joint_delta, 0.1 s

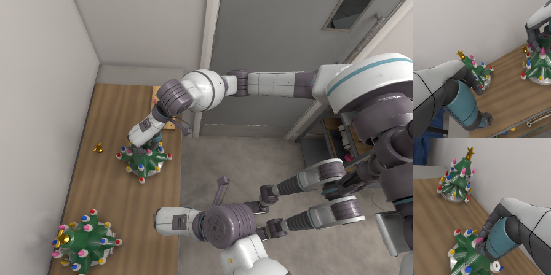R joints 53 36 -28 112 42 -90 21, 704 -182 215, 0 -1 -100, 95 31 0, 2, tips 21 43 153, 24 75 155, 9 56 79. L joints 110 49 -98 125 57 -72 80, 621 83 275, 0 -7 -100, -100 9 0, 30, tips 22 -23 153, 22 -93 155, 9 -54 93. Torso joints 540. Base. Camera 614 178 995, -14 -44 -88, -99 12 10

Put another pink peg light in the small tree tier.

R500500500500500500500503t500497500i499503500m500499501 L500500500500500500500501t500501500i500500500m500500500
